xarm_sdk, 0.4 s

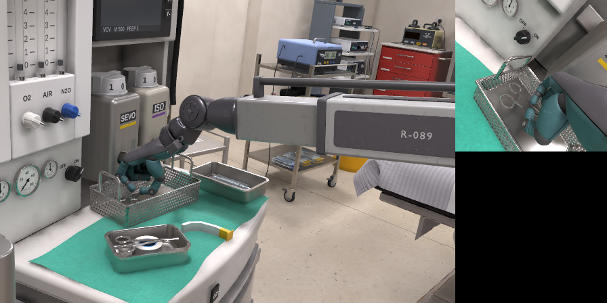R 687 -347 35, 4 -1 -100, 95 -30 4, 0, tips 18 35 104, 19 59 105, 7 33 77, -8 29 70, -17 31 62. Camera 563 635 463, -6 -95 -30, -99 2 11
arm.set_servo_cartesian([686.9, -346.5, 34.7, 177.7, -0.4, 72.6])
arm.set_gripper_position(0)
arm.move_thumb(17.7, 34.8, 104.1)
arm.move_index(19.1, 59.5, 104.7)
arm.move_middle(6.5, 33.3, 77.4)
arm.move_ring(-8.2, 29.1, 70.2)
arm.move_little(-16.9, 30.9, 62.0)

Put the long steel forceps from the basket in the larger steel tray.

arm.set_servo_cartesian([684.4, -348.4, 100.2, 177.7, -0.3, 72.6])
arm.move_thumb(17.5, 35.8, 102.5)
arm.move_index(19.7, 55.4, 102.7)
arm.move_middle(6.5, 33.2, 77.3)
arm.move_ring(-8.4, 29.2, 68.8)
arm.move_little(-16.6, 31.2, 63.3)
